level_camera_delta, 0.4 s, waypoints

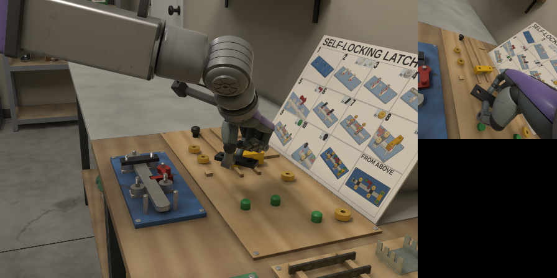R 59 311 703, -6 100 3, 47 0 88, 4, tips 18 30 104, 18 65 105, 7 33 70, -8 28 64, -17 31 56. Base. Camera 376, 1 35 94, 100 -3 0

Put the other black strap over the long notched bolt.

R415501498500447501496t500505497i501494497m500500500r500500499l500500500 B500500500
